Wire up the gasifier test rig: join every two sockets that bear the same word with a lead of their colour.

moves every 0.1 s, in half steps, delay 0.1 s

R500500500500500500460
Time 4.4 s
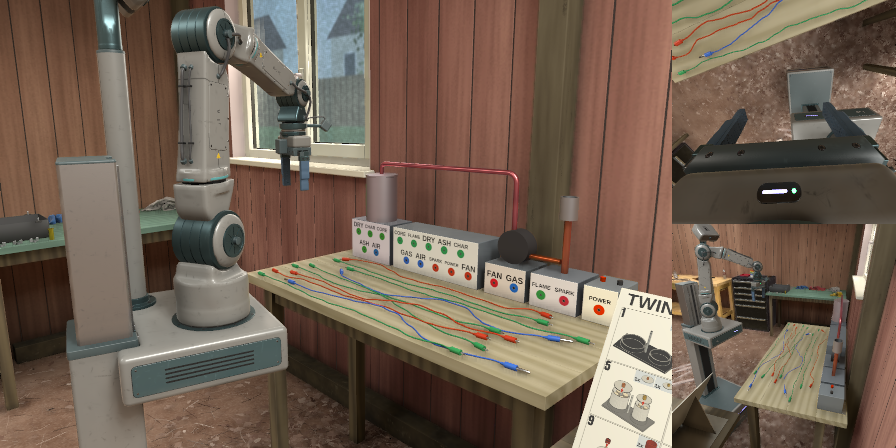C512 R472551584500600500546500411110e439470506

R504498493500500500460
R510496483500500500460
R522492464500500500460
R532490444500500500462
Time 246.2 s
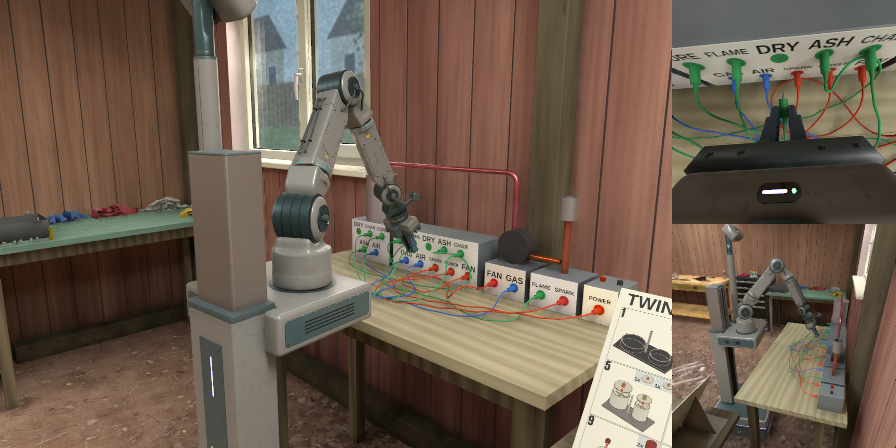C512 R559613661537587532565500424012e502490607

R502500499
hold
hold
hold
R508500507
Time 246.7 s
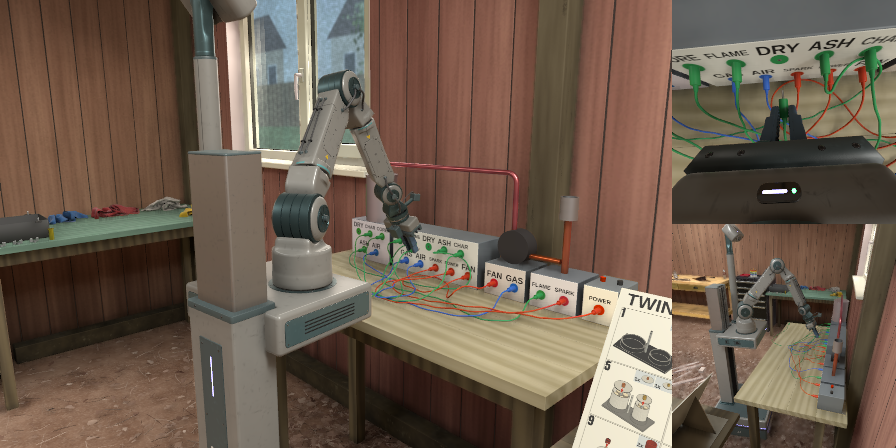C512 R559613661537587532565500424012e502490607

R517500515
R526500523
R531500526
R530500525
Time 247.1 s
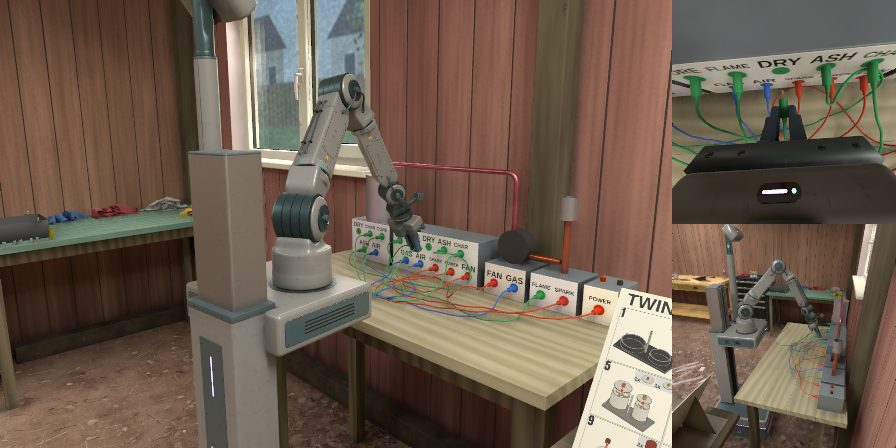C512 R564613665537587532565500424012e503493611

R523500520502500499500
R520498515
R518498514
R517500515502500499500
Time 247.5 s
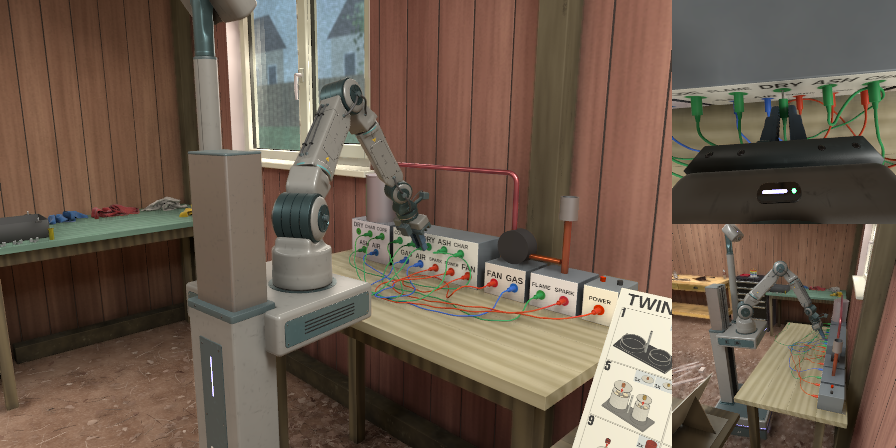C512 R568614669537587533565500424012e504496613

R520498515502500496500
R520498515503500495500
R521498517
R522498518506500495500
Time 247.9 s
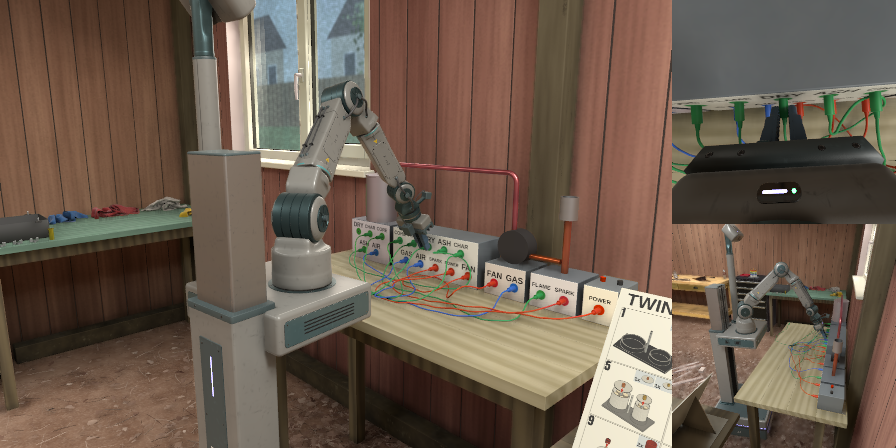C512 R570614671538587533566500424012e504497615

R525498521507500492500
R525498521
hold
hold
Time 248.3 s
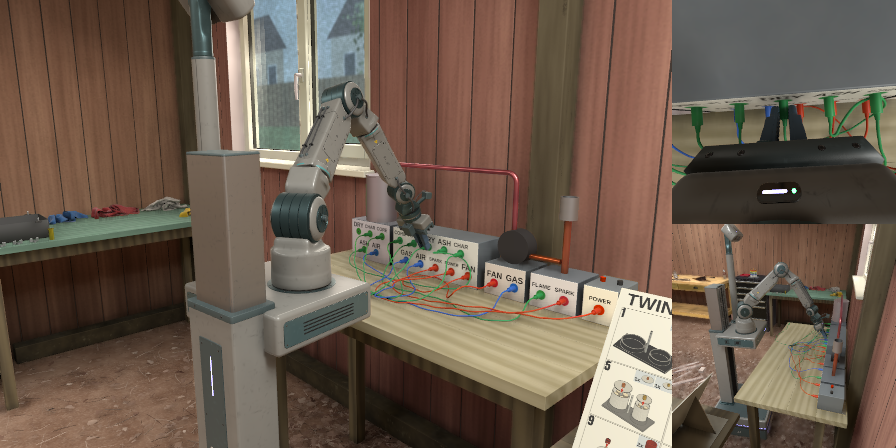C512 R571614671538586533565500424012e505498615

hold
hold
R516498513505500496500
R511498507502500499500
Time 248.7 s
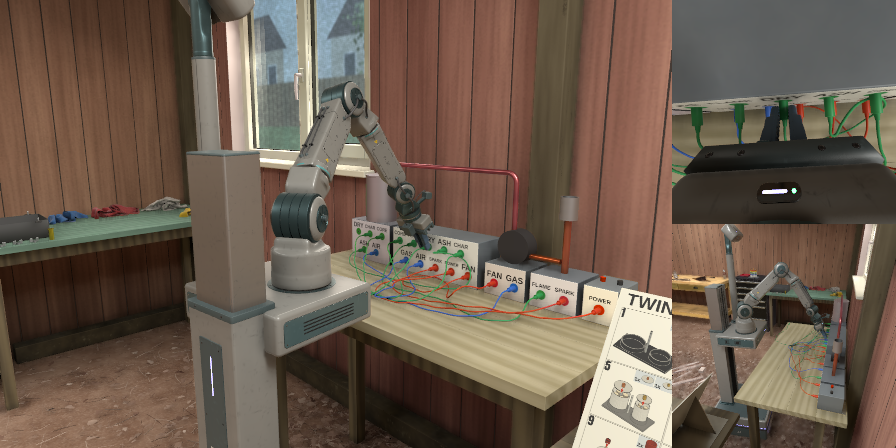C512 R571614671538586533565500424012e505497615

R504498502500500500500
R499498498500500500500
R498498497500500500500
hold
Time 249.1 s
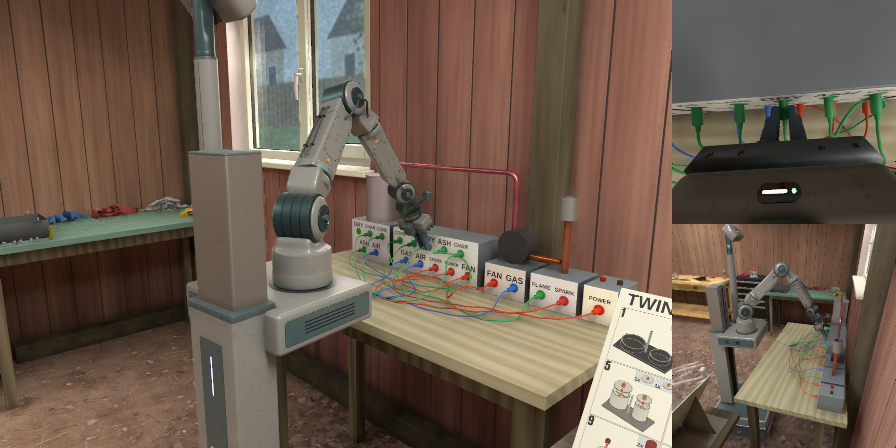C512 R571614671537587533566500425012e505497614

hold
R499498496500502500510
hold
hold
hold
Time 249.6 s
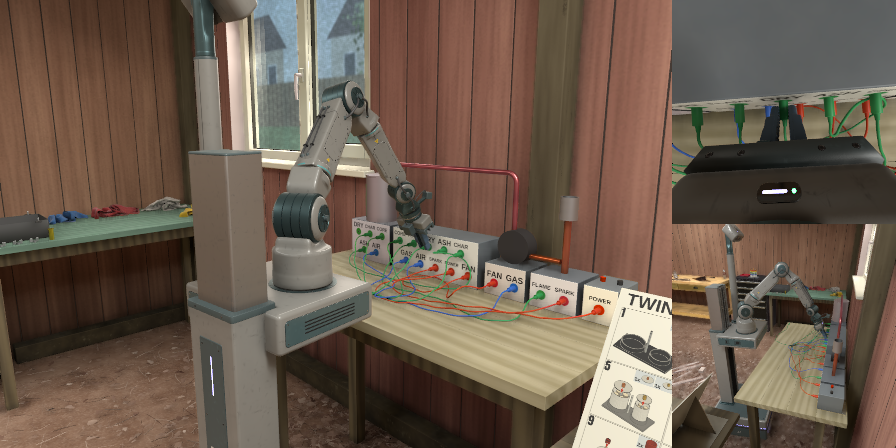C512 R571614671538587533565500424012e505497614

hold
hold
hold
hold
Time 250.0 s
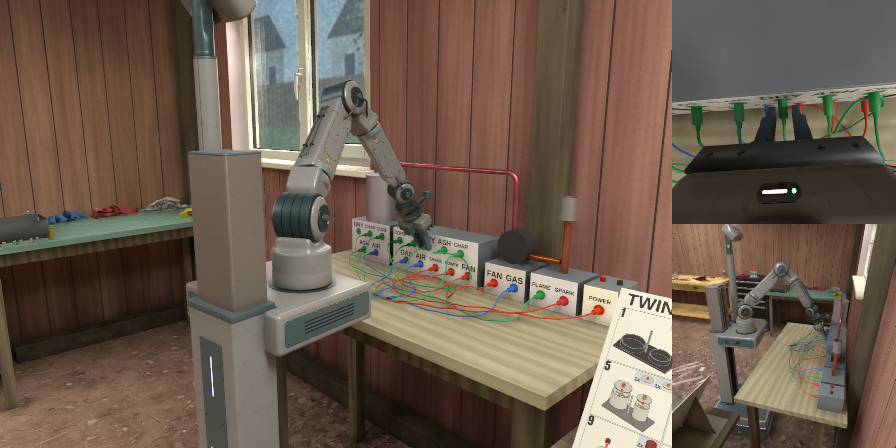C512 R570613671538587533565500424022e504497614

R497500500498500501504
R492494496
R479488489500498500500
R461482480500494500500
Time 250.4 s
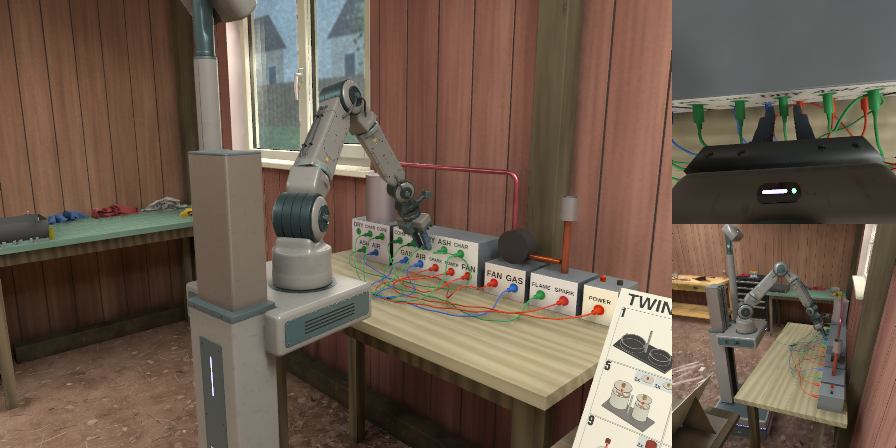C512 R568612670537587533566500425026e503495613

R440478473500486500500
R418478473500478500500
R404484479500472500500
R399492491500468500500
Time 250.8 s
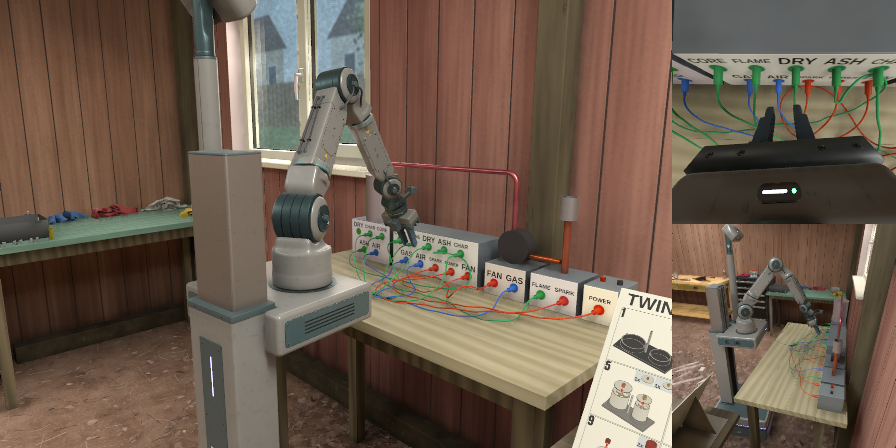C512 R552608664532587538576500435026e501486602

R398500507500464500500
R399506521498462501500
R401508527498462501500
R400508531500462500500
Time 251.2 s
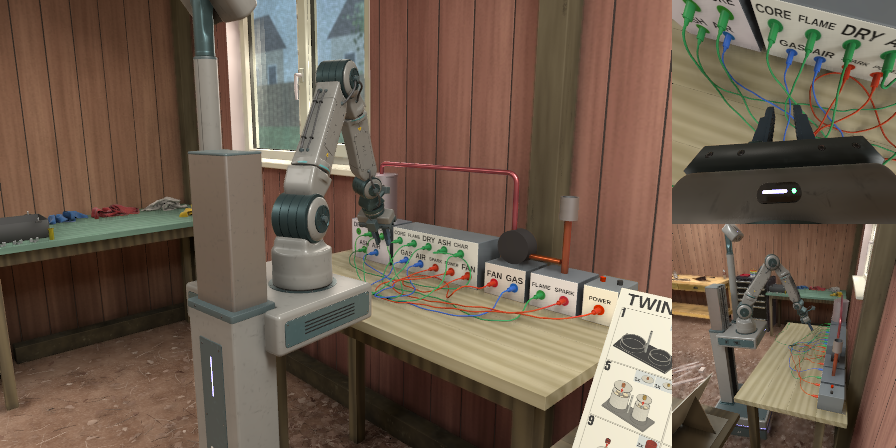C512 R530609668521587545591499458026e501484598

R398506529501462502500
R395504525501462502500
R391502520500462500500e495500504
R384500518500462500500
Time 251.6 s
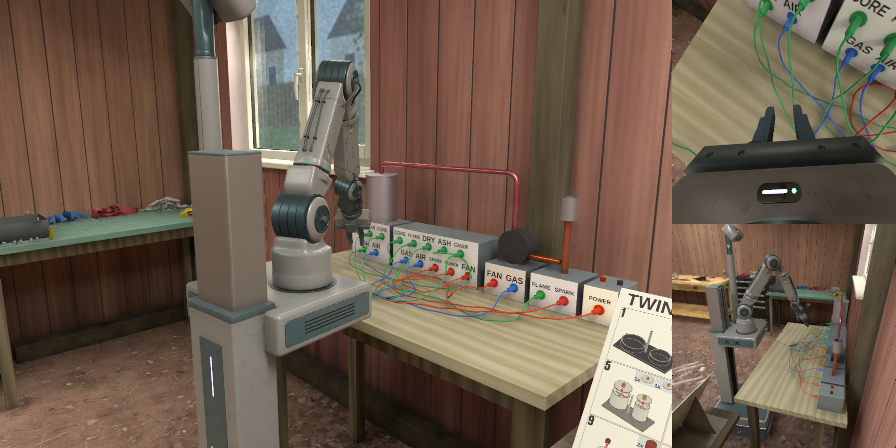C512 R508609673508587549599499485026e500484598

R384500515498462501500
R384502515498462501500
R383502513501462502500
R383502513501462502500
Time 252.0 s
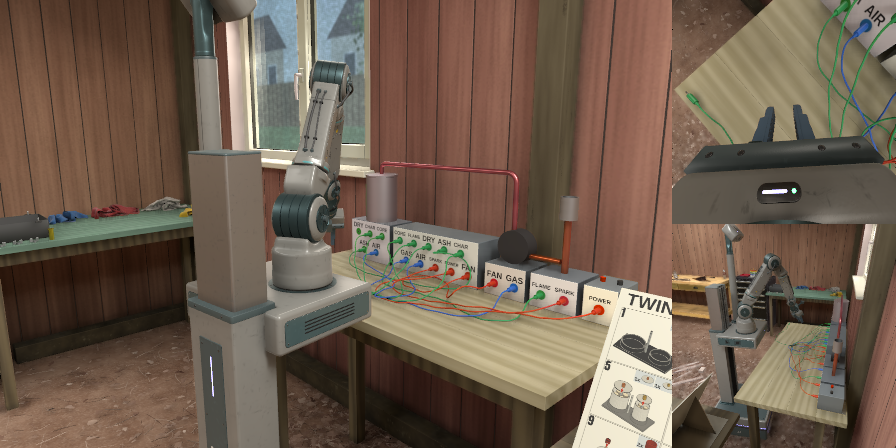C512 R482610676494587549599499514026e495484601

R386506514500462500500
R386514514500462500500
R386524514500462500500
R389534511500462500500
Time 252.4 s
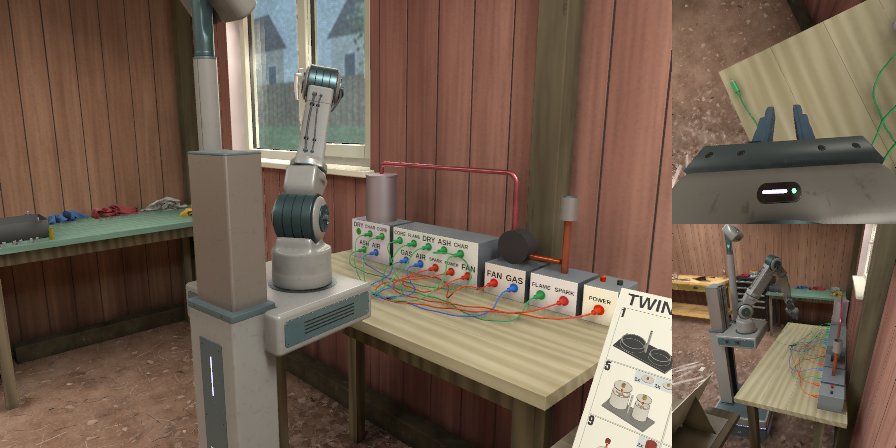C512 R458613678480587546591499541026e489488608

R397544512500464500500
R406550513501468502500
R422548511501474502500
R441542509500480500500
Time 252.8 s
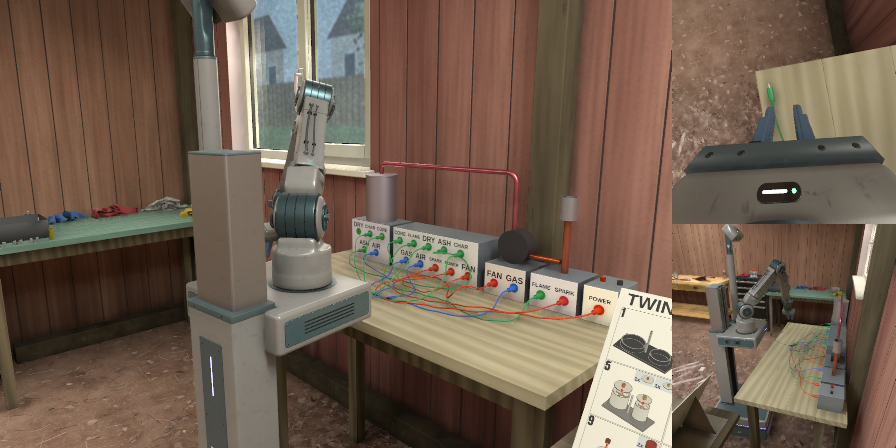C512 R438623681470587540579499561026e484498620

R459532507500486500500
R477522506
R491510505
R498504501500500500500
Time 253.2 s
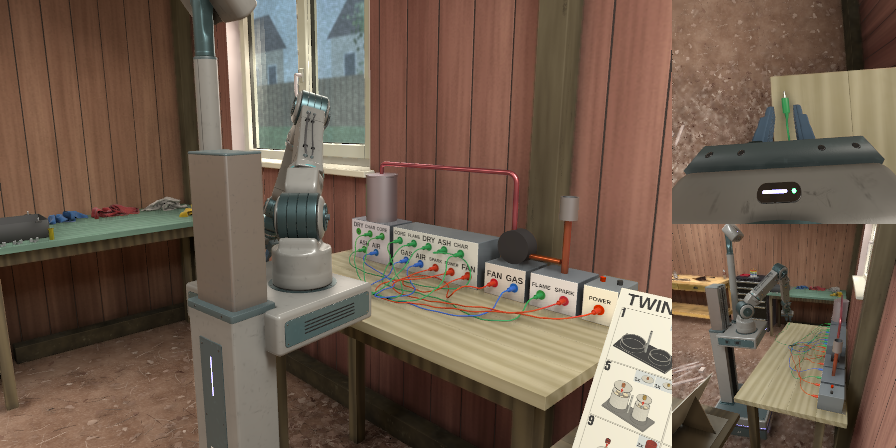C512 R431628682468587538575499566026e481503625

hold
hold
hold
hold
R498510501500498500500
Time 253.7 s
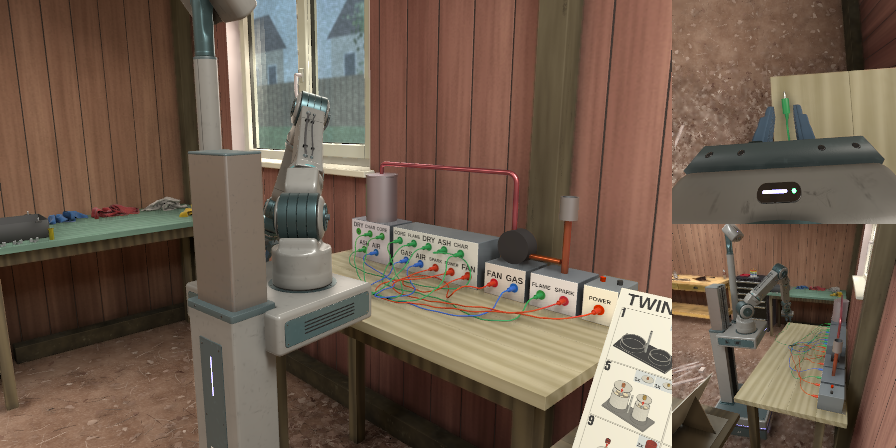C512 R432628682468587538575499566026e481503625

R498520504498496501500
R499530508498496501500
R499534508501496502500
R500532503
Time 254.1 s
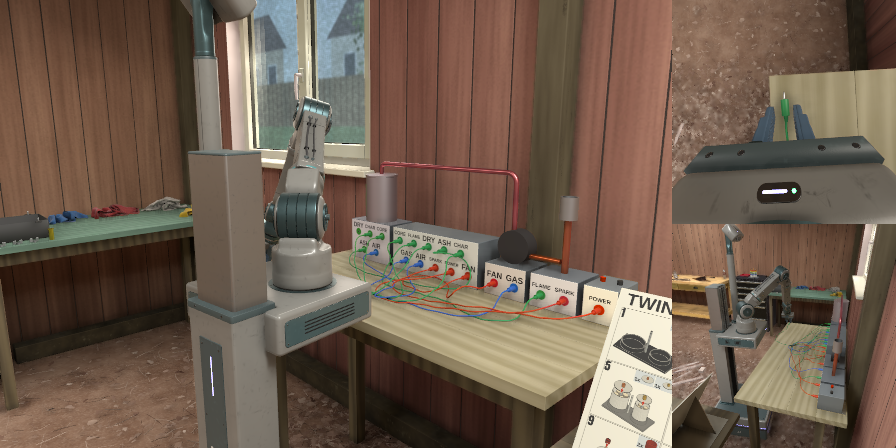C512 R431634684466587537573500568026e483508630

R500526500500498500500
R500518500
R500512500
hold
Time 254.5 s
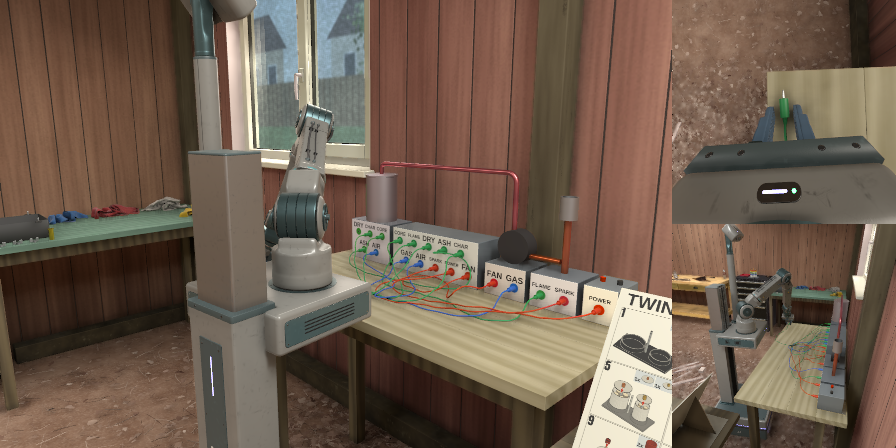C512 R431637684465586537572500569026e484512632

hold
R500506500499500498474
hold
R503506500500502500500
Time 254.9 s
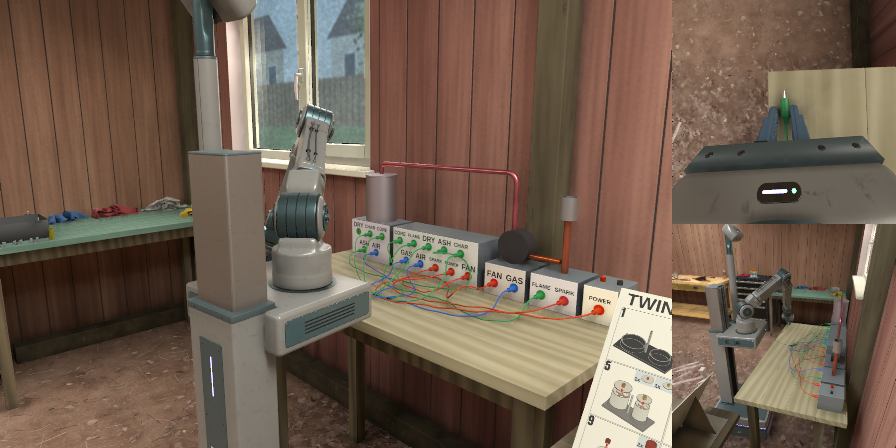C512 R431637684465587536572500569011e484512632

hold
hold
hold
R503500500499500498504
R507490499
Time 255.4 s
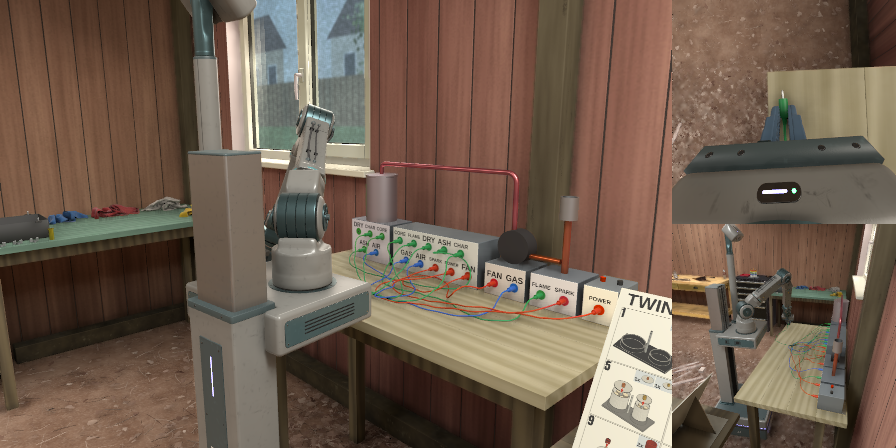C512 R431637684465586537573500569011e484512632

R512474503500506500500
R521460504500512500500
R529454508500520500500
R533454512500528500500
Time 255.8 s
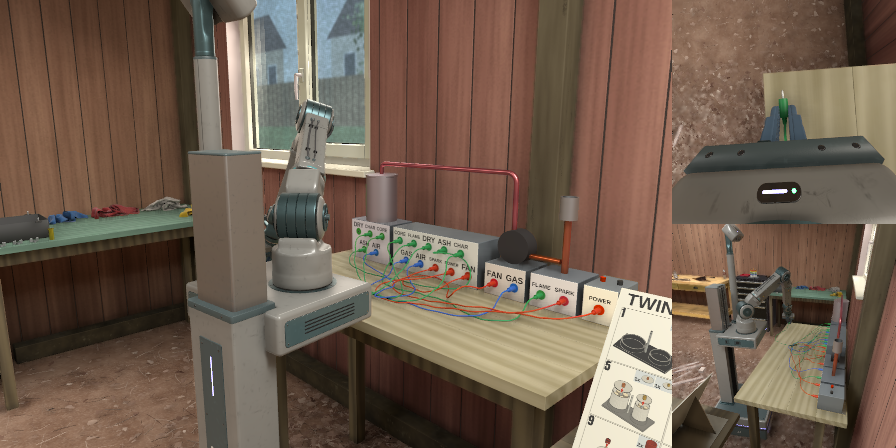C512 R435632685468587538577500564012e484505627

R539456520500532500500
R545462525500536500500
R551470529502538499500
R552476530502538499500
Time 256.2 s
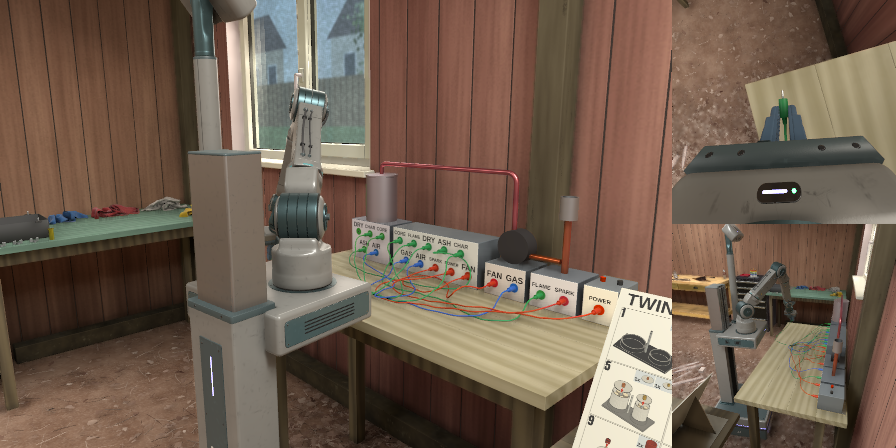C512 R443623689478587545590501543012e478498621

R554482533502536499500
R557486537500536500500
R559490535500536500500
R557490537502538499500
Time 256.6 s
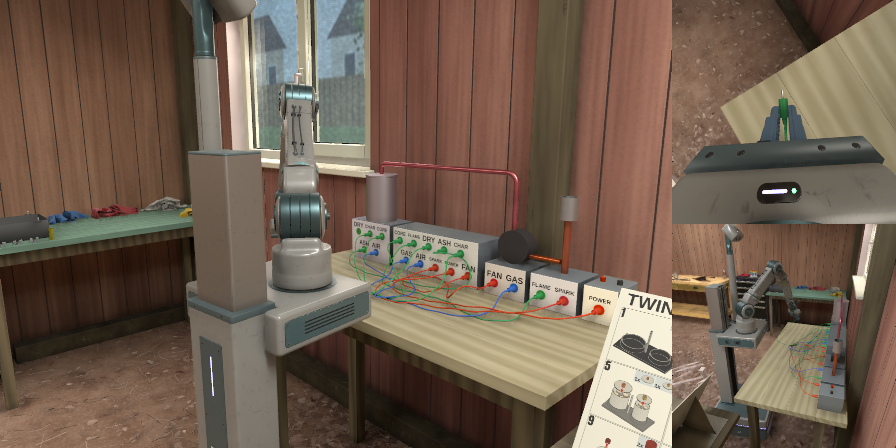C512 R455619696491587549599501517012e470497619

R557490534502538499500
R557488534500536500500
R559488535500536500500
R559486535500536497500e417534505
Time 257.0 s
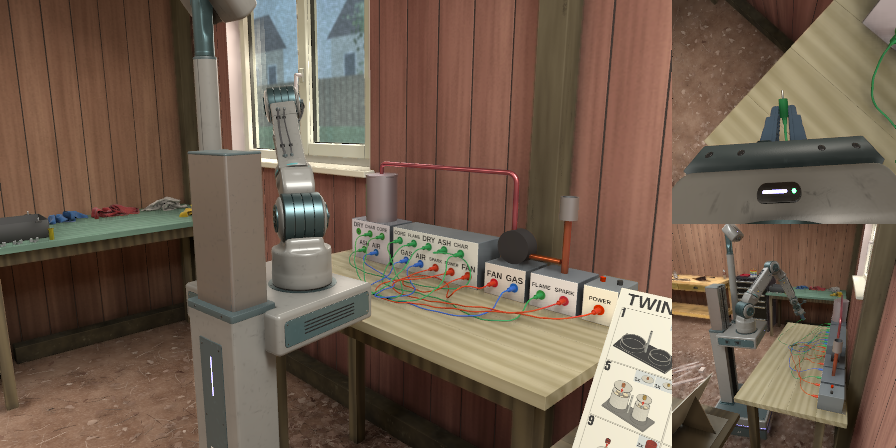C512 R467617704504587550599501490012e458500620

R556484535500536497500e415542506
R553484535502538499500
R557486534502538499500
R557486534502536499500
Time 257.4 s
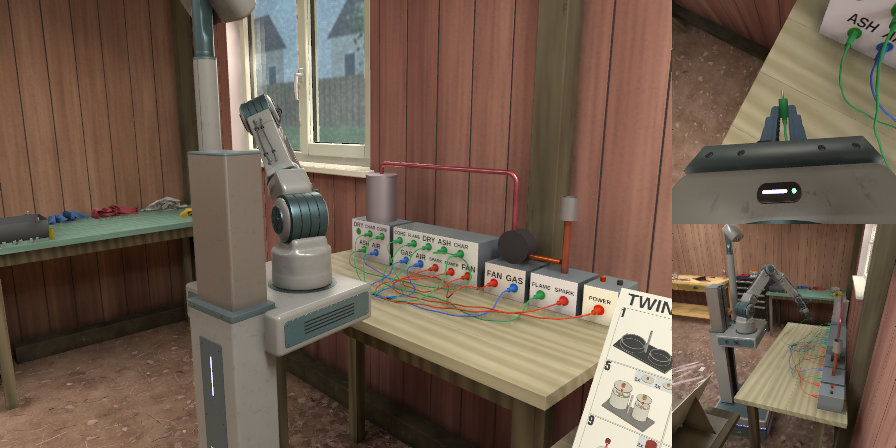C512 R479615711518587546593500462012e442510622

R557486534502536499500
R554490533502536499500
R554494533502536499500
R552498533500534500500
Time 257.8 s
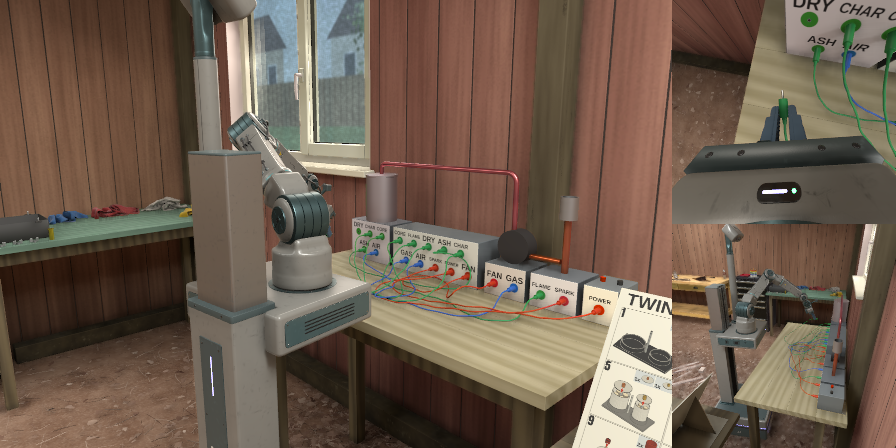C512 R491612719531586540579500439012e436523627

R549502530500526500500
R542506528500520500500
R529506520501512502500
R517504512
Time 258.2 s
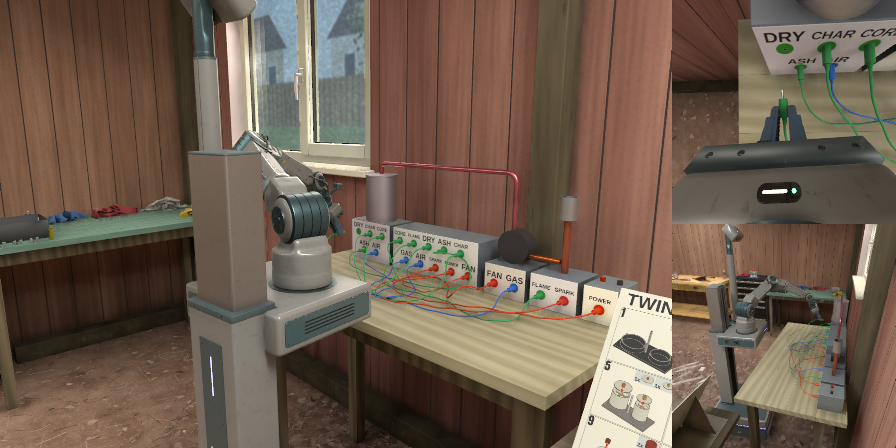C512 R501613725538586533566500425012e440532634

R508500504502500499500
R503500500
hold
hold
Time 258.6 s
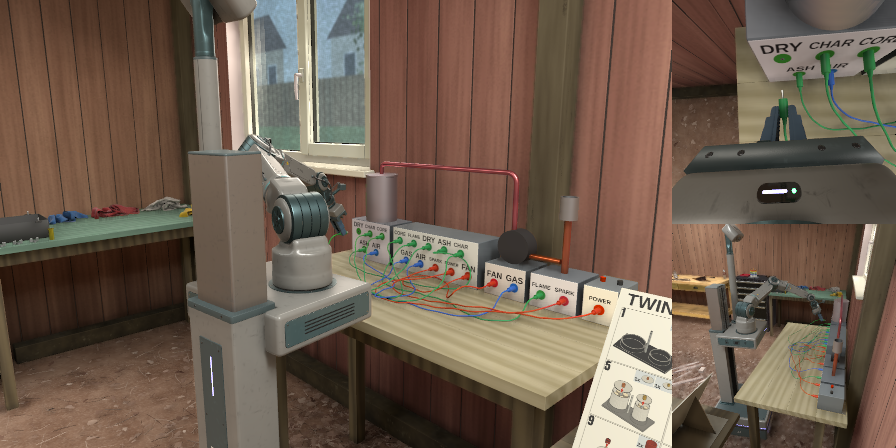C512 R503613726538586533566500425012e440533634

hold
R509500505500502500500
R521502514
R532506521e526522520
R534504524e530524522
